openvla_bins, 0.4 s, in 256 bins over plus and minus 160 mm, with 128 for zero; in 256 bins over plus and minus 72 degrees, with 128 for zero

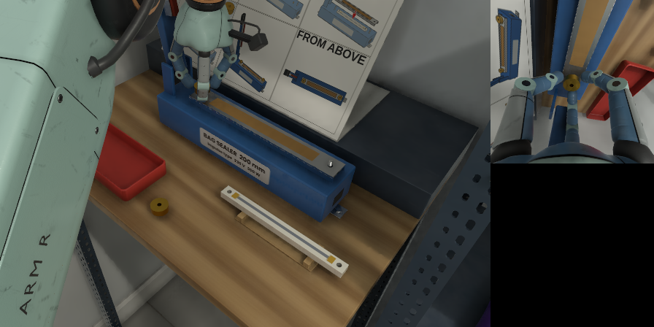R -74 -134 728, -11 67 73, -81 36 -45, 32, tips 0 -24 147, 21 12 147, -20 12 146. Base. Camera 517, 4 -72 -70

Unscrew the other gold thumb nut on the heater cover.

128 128 128 119 184 188 58 128 128 128 128 128 128 128 128 128 128 128 128
